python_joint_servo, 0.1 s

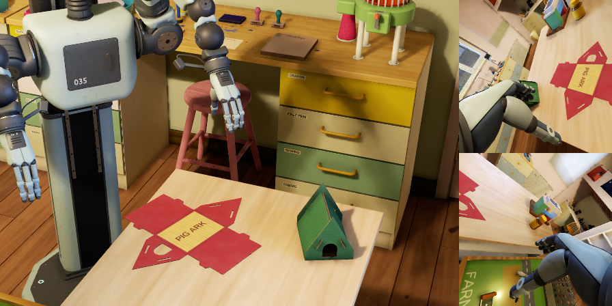R joints 152 47 35 119 51 1 -27, 497 -263 208, 0 0 -100, 100 0 0, 81, tips 13 -10 103, 18 89 104, 3 90 105, -11 90 102. L joints 169 -17 -19 133 -25 -2 0, 444 218 223, 0 0 -100, -100 0 0, 81, tips 13 10 103, 17 -89 104, 3 -80 105, -11 -84 103. Torso joints 667. Base. Camera 1829 -471 1046, -77 39 -51, 45 89 1
right.servo_j([2.655, 0.822, 0.611, 2.081, 0.886, 0.023, -0.463])
right.gripper.move(0.081)
right.move_thumb(0.013, -0.010, 0.103)
right.move_index(0.018, 0.089, 0.104)
right.move_middle(0.003, 0.090, 0.105)
right.move_ring(-0.011, 0.090, 0.102)
left.servo_j([2.950, -0.289, -0.329, 2.320, -0.433, -0.033, -0.003])
left.gripper.move(0.081)
left.move_thumb(0.013, 0.010, 0.103)
left.move_index(0.017, -0.089, 0.104)
left.move_middle(0.003, -0.080, 0.105)
left.move_ring(-0.011, -0.084, 0.103)
torso.move(0.667)
base.move(0.000, 0.000, 0.000)

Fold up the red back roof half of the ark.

right.servo_j([2.656, 0.822, 0.611, 2.082, 0.886, 0.023, -0.463])
left.servo_j([2.951, -0.289, -0.329, 2.321, -0.433, -0.033, -0.003])
left.gripper.move(0.061)
left.move_index(0.013, -0.089, 0.104)
left.move_middle(0.005, -0.037, 0.066)
left.move_ring(-0.009, -0.034, 0.068)
